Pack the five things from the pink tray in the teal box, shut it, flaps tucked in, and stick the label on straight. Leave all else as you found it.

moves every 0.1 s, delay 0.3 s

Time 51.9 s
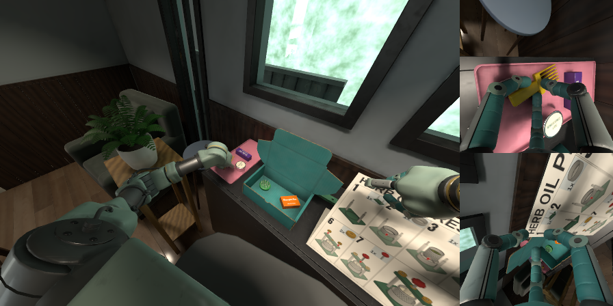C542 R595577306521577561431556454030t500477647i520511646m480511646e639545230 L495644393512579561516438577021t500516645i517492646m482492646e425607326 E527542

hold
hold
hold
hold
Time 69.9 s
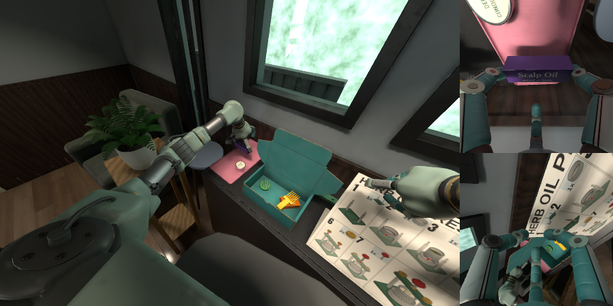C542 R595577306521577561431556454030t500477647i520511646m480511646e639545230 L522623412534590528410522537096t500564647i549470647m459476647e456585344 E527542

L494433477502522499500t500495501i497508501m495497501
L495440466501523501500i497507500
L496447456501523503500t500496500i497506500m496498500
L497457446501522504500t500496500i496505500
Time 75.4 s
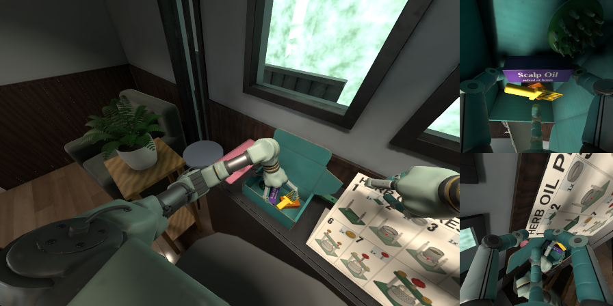C542 R595578306521577561431556454030t500477647i520511646m480511646e639545230 L553640339537591480502521598099t500565646i549469647m457475646e468608330 E527542

L500476499t500507500i511495500m483490500
L499463500t500502501
L496451501502501500500i504499500
L490443504505502500500e497465522
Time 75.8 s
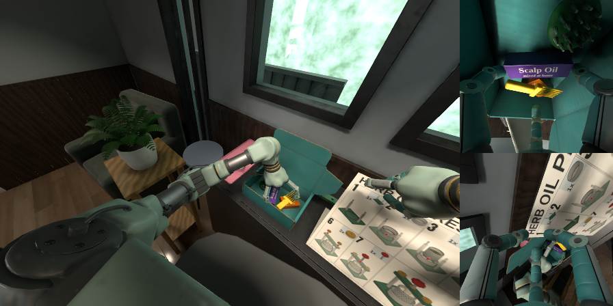C542 R595578306521577561431556454030t500477647i520511646m480511646e639545230 L554638339537591480502521598111t500570646i555467647m451472647e468607330 E527542

L482448508510504500500t500498500
L473462512515506500500
L467476516519508500500
L463486517521509499500
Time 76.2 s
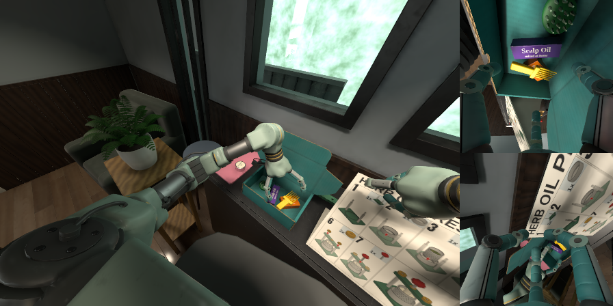C542 R595578306521577561431555454030t500477647i520511646m480511646e639545230 L552622340537591482503518598125t500571647i561465647m440465647e468598336 E527542

L463490518522509499500
L462492519522509499500e468506498
L463492519522509500500e469508496
L463492518522509500500e468510494
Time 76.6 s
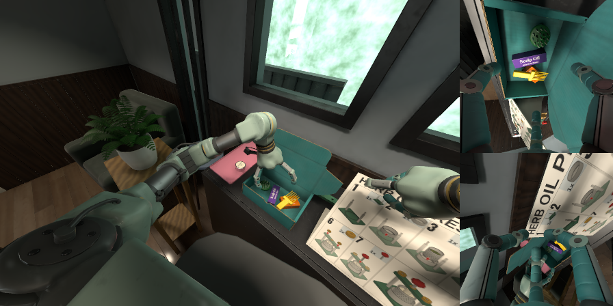C542 R595578306521577561431556454030t500477647i520511646m480511646e639545230 L542614346536593499512496599124t500570647i561465647m439465647e460592341 E527542

L462492518523509500500e467511492
L462493518523509500500e465514489
L462493518523509500500e465516486
L462493519522509500500e464517483
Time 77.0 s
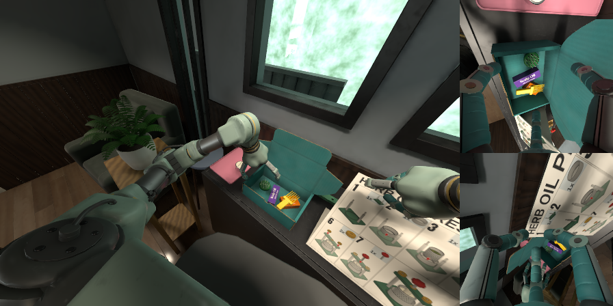C542 R595577306521577561431555454030t500477647i520511646m480511646e639545230 L530612353538591519522472593124t500570647i561465647m439465647e449594340 E527542

L463493519522509500500e464519479
L463493519522509500500e463520476
L465496521522509500500
L468501525523509499500
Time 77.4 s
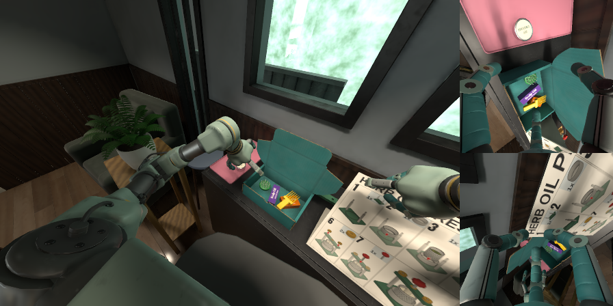C542 R595577306521577561431556454030t500477647i520511646m480511646e639545230 L518610360541583537531449580124t500570647i561465647m439465647e437598336 E527542

L478512531521508500500
L493525538517507500500
L509537542512504500500
L522544542e526528486
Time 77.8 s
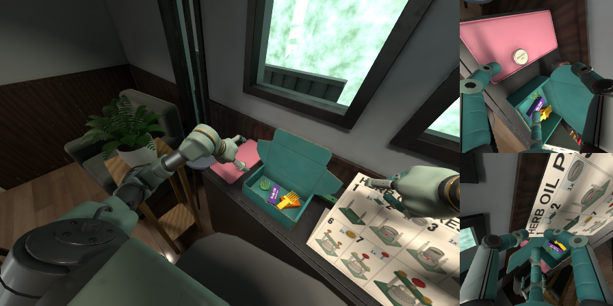C542 R595577306521577561431556454030t500477647i520511646m480511646e639545230 L507609368546572552538431561124t500570647i561465647m439465647e424605327 E527542

L523539533e529522492
L517525519e522513496
Le511505499
hold
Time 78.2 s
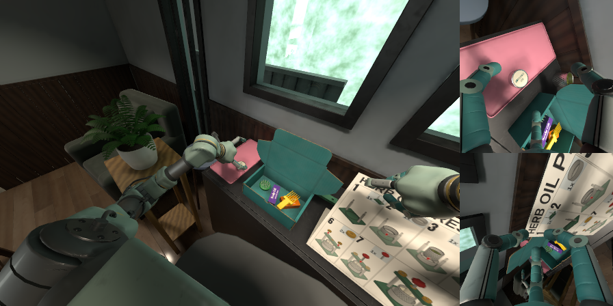C542 R595577306521577561431556454030t500477647i520511646m480511646e639545230 L510621382549565558541424550124t500570647i561465647m439465647e424614319 E527542

hold
hold
hold
hold
